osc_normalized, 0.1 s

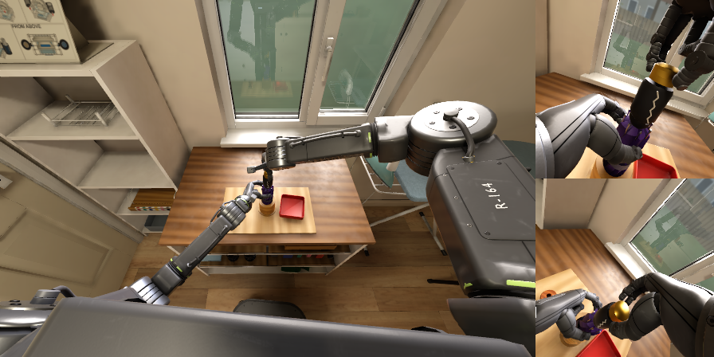R 537 37 268, -2 0 -100, 96 28 -2, 36, tips 13 15 105, 20 64 106, 5 63 106, -8 34 55, -18 32 49. L 537 46 162, 41 -76 -50, -88 -47 0, 41, tips 13 -10 104, 20 -63 106, 6 -64 105, -8 -36 47, -18 -35 43. Base. Head 5 52. Camera 129 5 762, 61 5 -79, 8 -100 0

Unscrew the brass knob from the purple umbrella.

[-0.001, 0.006, 0.001, -0.001, -0.004, -0.013, 0.12, 0.000, 0.000, 0.000, 0.000, 0.000, 0.000, 0.000, 0.000, 0.000, 0.000, 0.000, 0.000, 0.000, 0.000, 0.000, 0.000, 0.005, 0.000, 0.000, 0.000, 0.000, 0.36, 0.000, 0.000, 0.000, 0.000, 0.000, 0.000, 0.000, 0.000, 0.000, 0.000, 0.000, 0.000, 0.000, 0.000, 0.000, 0.000, 0.000, 0.000, 0.000, 0.000]
